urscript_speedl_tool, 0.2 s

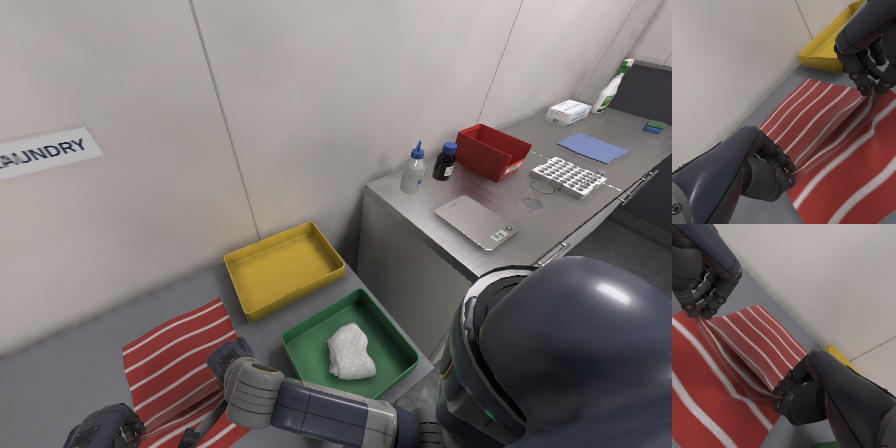R -222 642 186, -7 100 6, -73 -10 68, 1, tips 14 36 125, 22 51 126, 4 52 127, -12 47 122, -28 49 110. L -378 642 86, -1 100 5, 36 5 -93, 0, tips 15 -36 125, 22 -51 126, 4 -50 126, -13 -47 122, -28 -49 109. Base. Head -32 44. Camera 706, 0 70 71, 100 0 0

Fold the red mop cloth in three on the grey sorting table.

speedl(in_tool([-0.002, 0.001, -0.001, -0.44, 0.05, -0.37]), a=5) # right
rq_move(255) # right
set_thumb([0.000, 0.000, 0.000]) # right
set_index([0.000, 0.000, 0.000]) # right
set_middle([0.000, 0.000, 0.000]) # right
set_ring([0.000, 0.000, 0.000]) # right
set_little([0.000, 0.000, 0.000]) # right
speedl(in_tool([0.000, 0.000, 0.000, 0.00, 0.00, 0.00]), a=5) # left
rq_move(255) # left
set_thumb([0.000, 0.000, 0.000]) # left
set_index([0.000, 0.000, 0.000]) # left
set_middle([0.000, 0.000, 0.000]) # left
set_ring([0.000, 0.000, 0.000]) # left
set_little([0.000, 0.000, 0.000]) # left
set_base([0.000, 0.000, 0.00])
set_head([0.00, 0.00])
